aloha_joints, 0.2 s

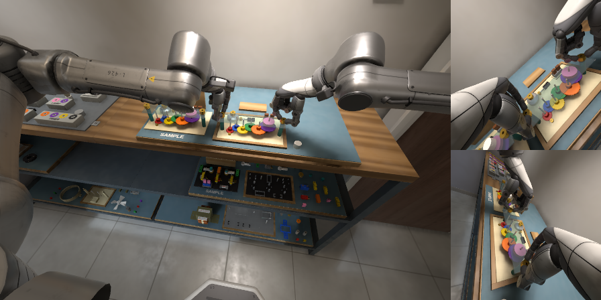R joints 83 64 -74 124 75 -53 35, 599 -89 947, 0 0 -100, 64 77 0, 3, tips 18 37 122, 19 66 122, 7 47 76, -11 44 68. L joints 83 60 -75 130 57 -75 81, 598 102 946, -1 -1 -100, -97 22 1, 3, tips 18 -38 122, 18 -66 123, 7 -47 77, -11 -43 69. Torso joints 599. Base. Camera 134 13 1297, 67 11 -74, 16 -99 0
[1.443, 1.050, -1.303, 2.274, 0.996, -1.316, 1.412, 0.02, 0.018, -0.038, 0.122, 0.018, -0.066, 0.123, 0.007, -0.047, 0.077, -0.011, -0.043, 0.069, 1.448, 1.111, -1.289, 2.172, 1.314, -0.927, 0.615, 0.03, 0.018, 0.037, 0.122, 0.019, 0.066, 0.122, 0.007, 0.047, 0.076, -0.011, 0.044, 0.068, 0.599, 0.000, 0.000, 0.000]

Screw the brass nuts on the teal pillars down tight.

[1.462, 1.005, -1.315, 2.276, 0.979, -1.452, 1.584, 0.00, 0.022, -0.071, 0.103, 0.025, -0.034, 0.101, 0.007, -0.047, 0.074, -0.011, -0.044, 0.066, 1.448, 1.109, -1.290, 2.179, 1.288, -0.939, 0.661, 0.00, 0.020, 0.064, 0.109, 0.023, 0.042, 0.109, 0.007, 0.047, 0.074, -0.011, 0.044, 0.065, 0.599, 0.000, 0.000, 0.000]
